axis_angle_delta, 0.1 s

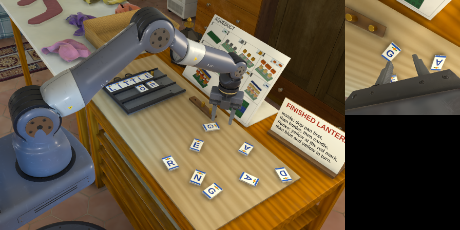R 644 -176 74, -1 0 -100, 54 -84 -1, 51. Base. Camera -189 -713 878, 56 53 -64, 72 -69 6

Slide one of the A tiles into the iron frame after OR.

position: 0.1 -5.1 -0.1; rotation: -0.05 -0.05 -1.00 6.5
base: 0.0 0.0 0.0
